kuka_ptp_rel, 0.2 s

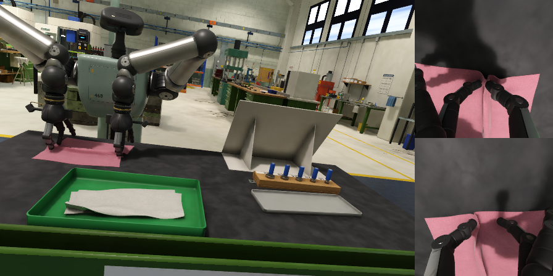R joints 131 30 -120 132 -61 21 11, 391 -130 888, 0 -1 -100, -100 5 0, 36, tips 0 -22 145, 23 103 129, 0 32 147, -23 103 129. L joints 130 25 -119 127 -60 22 7, 403 99 889, -1 0 -100, 100 -4 -1, 5, tips 0 12 145, 23 -102 129, 0 -11 148, -23 -102 129. Torso joints 602. Base. Camera 1327 270 1231, -95 15 -26, 11 98 15

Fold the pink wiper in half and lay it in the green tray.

R: PTP_REL {A1 0.00, A2 0.00, A3 -0.01, A4 -0.05, A5 -0.01, A6 0.03, A7 -0.05}
R: GRIP(32.7)
R: SET_thumb({thumb_x 0.0, thumb_y 2.6, thumb_z -0.1})
L: PTP_REL {A1 -0.01, A2 -0.01, A3 -0.01, A4 -0.06, A5 -0.01, A6 0.03, A7 -0.05}
L: GRIP(0.0)
L: SET_thumb({thumb_x 0.0, thumb_y -3.1, thumb_z 0.2})
L: SET_middle({middle_x 0.0, middle_y -3.7, middle_z 0.0})
